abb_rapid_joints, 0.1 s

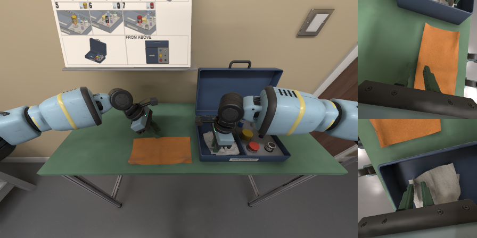R joints 123 36 -100 105 90 -80 -22, 494 -151 28, -2 2 -100, 100 0 -2, 18. L joints 115 38 -91 92 104 -61 -41, 559 96 45, 0 -50 -86, -100 -2 1, 30. Torso joints 344. Base. Head 0 44. Camera 217 0 458, 72 0 -69, 0 -100 0
T_ROB_R: MoveAbsJ [122.8,36.5,-100.1,105.4,89.7,-80.2,-21.5], vmax, fine, tool0;
T_ROB_R: g_MoveTo 18.4;
T_ROB_L: MoveAbsJ [115.3,37.6,-91.4,91.5,104.5,-61.0,-40.7], vmax, fine, tool0;
T_ROB_L: g_MoveTo 30.1;
Set_torso [343.8];
Set_base [0.0,0.0,0.0];
Set_head [0.1,44.0];

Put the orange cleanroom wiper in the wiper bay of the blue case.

T_ROB_R: MoveAbsJ [125.9,36.4,-98.7,105.9,92.9,-82.7,-21.3], vmax, fine, tool0;
T_ROB_R: g_MoveTo 30.4;
T_ROB_L: MoveAbsJ [115.4,37.7,-91.4,91.6,104.5,-61.1,-40.6], vmax, fine, tool0;
Set_torso [342.9];
